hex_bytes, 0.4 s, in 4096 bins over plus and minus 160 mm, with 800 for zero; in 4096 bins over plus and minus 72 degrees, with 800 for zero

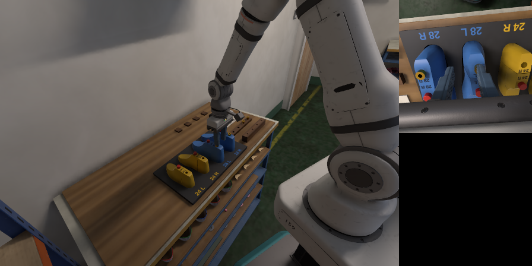R 50 470 593, -2 100 -1, -66 -2 -75, 34. Base. Camera 589, -5 58 81, 100 8 0

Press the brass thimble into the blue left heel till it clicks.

7B667C6BE800800800B15800800800
